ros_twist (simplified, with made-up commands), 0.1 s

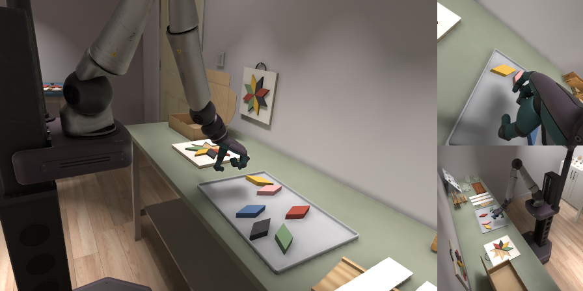R 451 -126 81, 0 -2 -100, 98 -21 1, 32, tips 16 14 108, 16 79 109, 6 43 74, -10 40 66, -21 39 60. Base. Camera -48 -748 465, 54 76 -35, 83 -55 8

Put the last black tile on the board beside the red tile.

twist: {linear: {x: -0.048, y: -0.236, z: 0.001}, angular: {x: 0.23, y: -0.12, z: -0.62}}
gripper: {position: 0.032}
thumb: {thumb_x: 0.000, thumb_y: 0.000, thumb_z: 0.000}
index: {index_x: 0.000, index_y: 0.000, index_z: 0.000}
middle: {middle_x: 0.000, middle_y: 0.000, middle_z: 0.000}
ring: {ring_x: 0.000, ring_y: 0.000, ring_z: 0.000}
little: {little_x: 0.000, little_y: 0.000, little_z: 0.000}
cmd_vel: {linear: {x: 0.000, y: 0.000}, angular: {z: 0.00}}
